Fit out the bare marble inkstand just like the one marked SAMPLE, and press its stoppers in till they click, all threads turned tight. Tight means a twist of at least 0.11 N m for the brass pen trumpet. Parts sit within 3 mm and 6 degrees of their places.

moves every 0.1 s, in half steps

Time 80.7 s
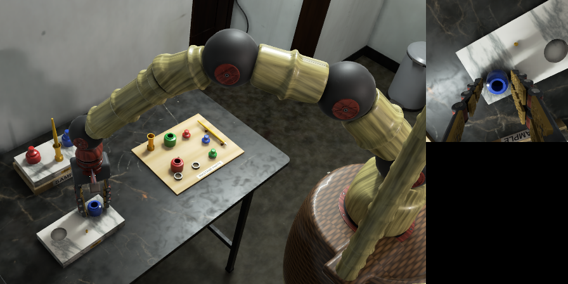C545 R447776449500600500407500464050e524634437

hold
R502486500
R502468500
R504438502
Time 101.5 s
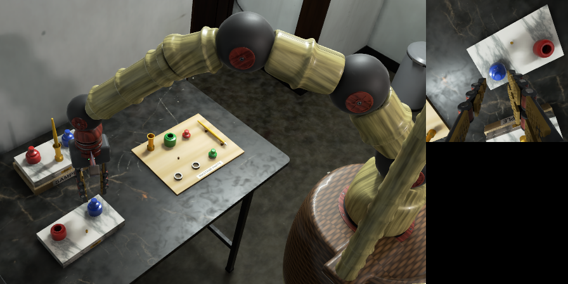C545 R447757450500600500407500464038e530624436

R522396524
R534408542500500500493
R546424560500502500500
R555446574500504498500
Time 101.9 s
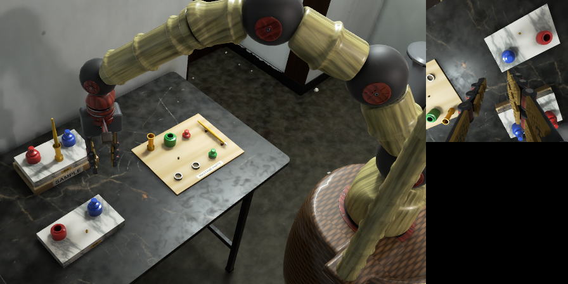C545 R455739460499600500406499465038e539610439

R561470583
R563488587500502498500
R565496587502504498500
R565496587
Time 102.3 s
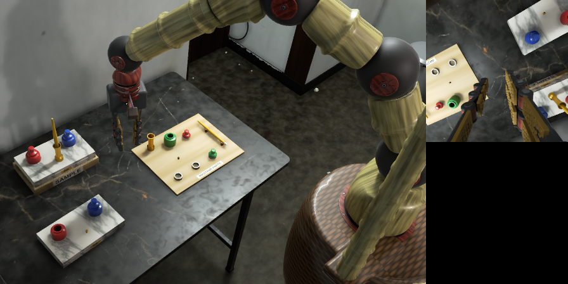C545 R468737478500600500406500467031e547605448

R565496587502502500500
R565496587500502500500
R567496587500504500500
R565496589
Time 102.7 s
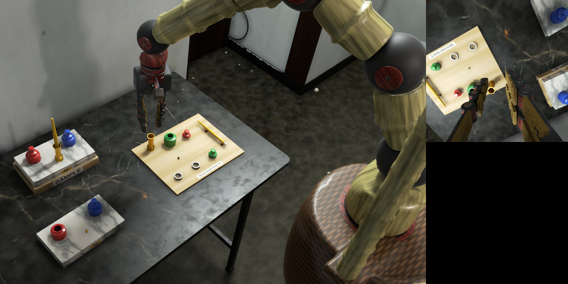C545 R482737497500600499405499469031e555602457

R565496587502502498500
R565498587502502498500
R565500587502504500500
R563512585502504500500
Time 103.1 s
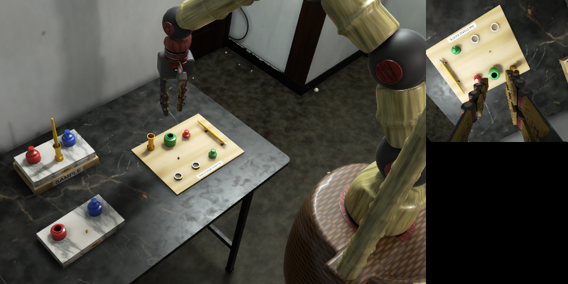C545 R495738516499600500404499471031e561601466

R559532578
R549558566502502498500
R538578550
R526594532
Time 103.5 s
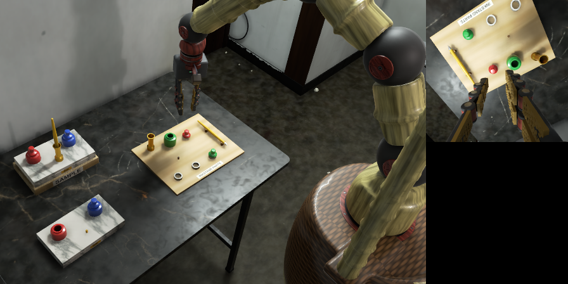C545 R505752529500600500404500473031e562608476

R518600520
R510586510
R506562502
R502532498
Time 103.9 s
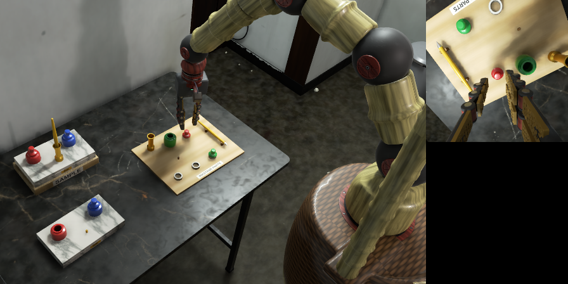C545 R507769532501600500404501472031e558620482

R502512496
R502500498
hold
hold
hold
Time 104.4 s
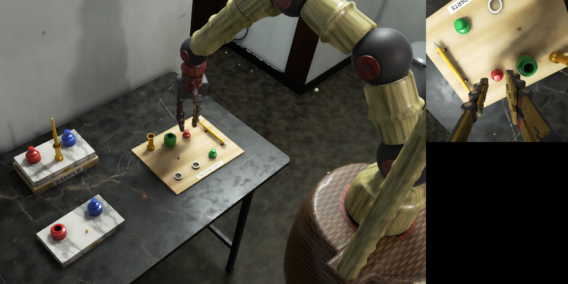C545 R507770531500600500404501472031e558621483

hold
R502498498
hold
R502498500
hold
R502496500
R502498500
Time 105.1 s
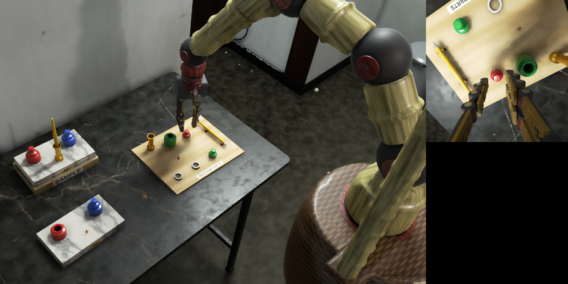C545 R507770531500600500404501472031e557621483

R502506500
R502514500
R502522500
R502526500
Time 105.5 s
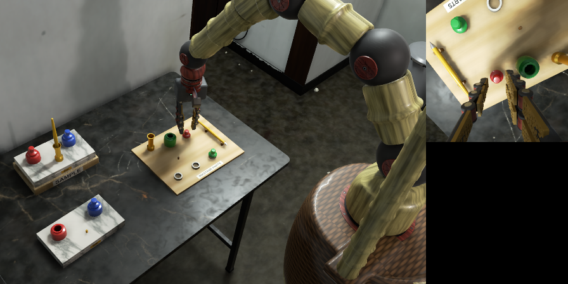C545 R506773532501600500404501472031e556623484

R504526500
R504518500500500502475
R504508500
R504502498
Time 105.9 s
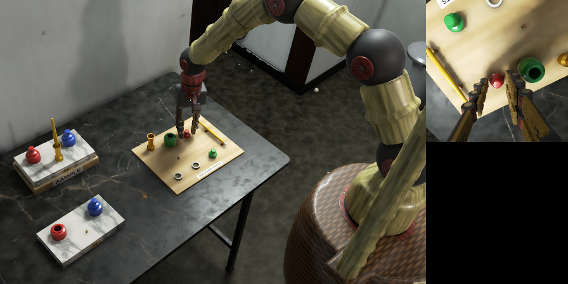C545 R507778532500600500404500472031e556627485

R502498500500500500500
hold
hold
hold
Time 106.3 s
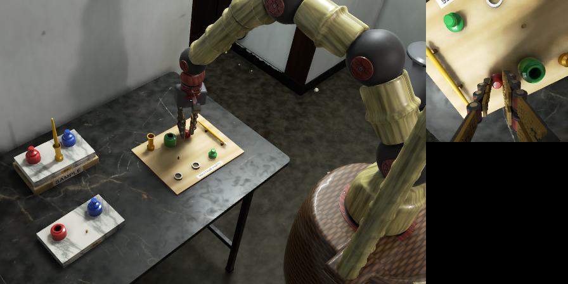C545 R507778532500600500404500472015e555627485

hold
hold
hold
R502480498
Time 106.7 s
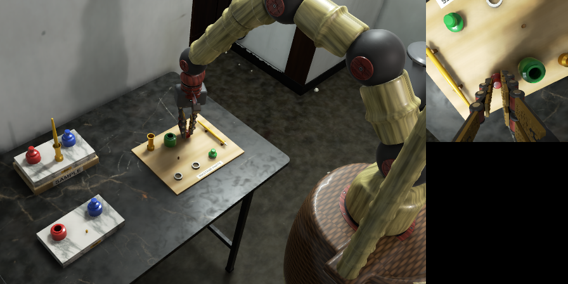C545 R507778532500600500404500472014e555627485

R500458496
R494432486
R484416472
R466422452500494500500
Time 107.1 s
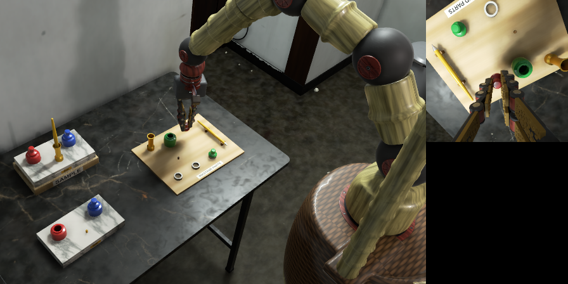C545 R505766529500600501404500473013e558618480

R451442434498486498500
R441468422498480498500
R439484417498480500500
R439494415500480502500
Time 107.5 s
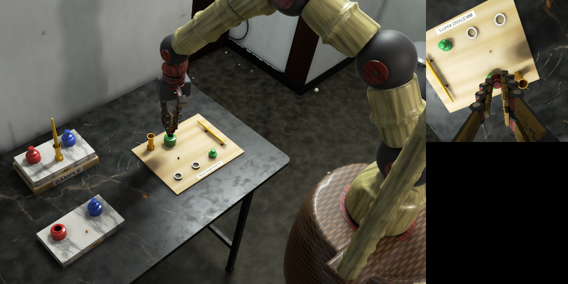C545 R492758513501600500408501461013e553613470

R439494415500482502500
R441496416498484502500
R441496416498484500500
R439496415498482500500
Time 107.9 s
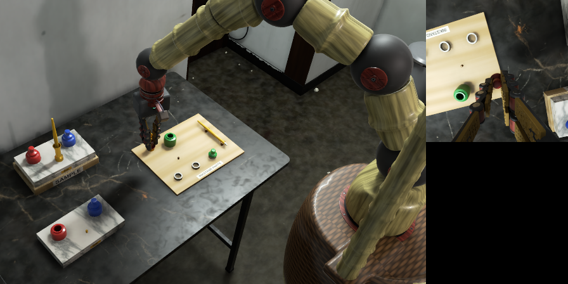C545 R478758495501600500414501449013e546614460

R437496415500482502500
R439498415500482502500
R439496415498482502500
R439494417498484502500
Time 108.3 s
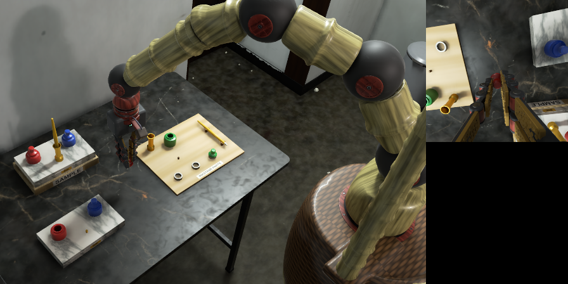C545 R464758477501600501422501438013e538618450

R441496418498484502500
R439496415498482502500
R439496415500482500500
R439496415500484500500
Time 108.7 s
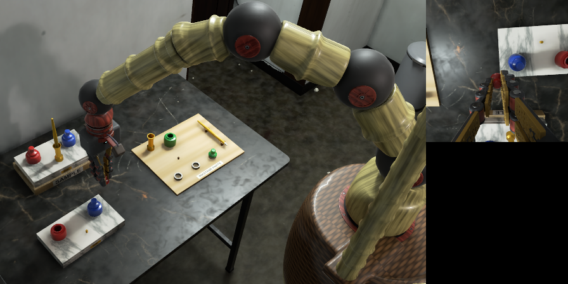C545 R450758459501600500430501428013e531623441

R439496415500484502500
R441496416498480502500
R441498416498478502500
R441504418498480502500
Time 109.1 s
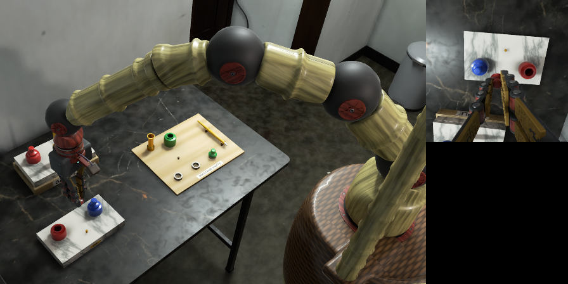C545 R436758440501600500441501419013e524631431

R445510424500484502500
R462518446
R480518470
R494510490498500502500
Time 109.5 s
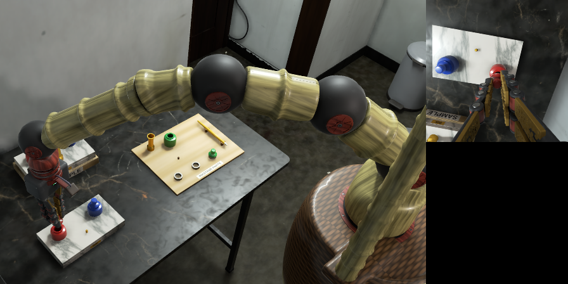C545 R426763428501600501447501415013e519640425

hold
hold
hold
R504508502
